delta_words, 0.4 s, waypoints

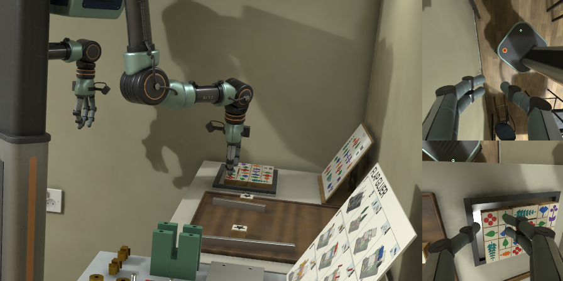R 103 490 1919, 3 97 25, 11 -25 96, 41, tips 0 -30 146, 12 28 147, -12 28 147. L -377 441 2119, -1 100 0, -25 0 -97, 25, tips 0 22 145, 12 -21 146, -12 -21 146. Base. Camera 560, 2 21 98, 100 -9 0

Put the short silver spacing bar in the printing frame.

R left 1 up 21 tipnear 3 close 1t500501500i500500500m500500500 L away 1 open 1t500501499i500500500m500500500 B500500500
